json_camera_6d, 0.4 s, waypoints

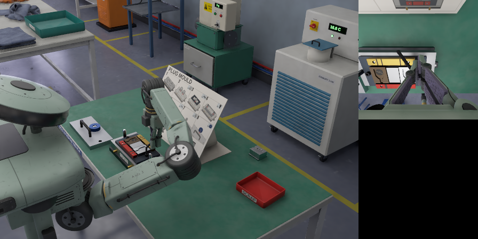R -96 96 1596, -1 87 50, 56 42 -72, 0. Base. Camera 984, 0 -86 -50
{"arm": {"position": [-0.096, 0.096, 1.596], "rotation": [0.831, -0.273, 0.485, 0.557, 0.416, -0.719], "gripper": 0.000}, "base": [0.000, 0.000, 0.000]}

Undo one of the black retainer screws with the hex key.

{"arm": {"position": [-0.166, 0.116, 1.561], "rotation": [0.831, -0.282, 0.480, 0.556, 0.419, -0.717], "gripper": 0.000}, "base": [0.000, 0.000, 0.001]}
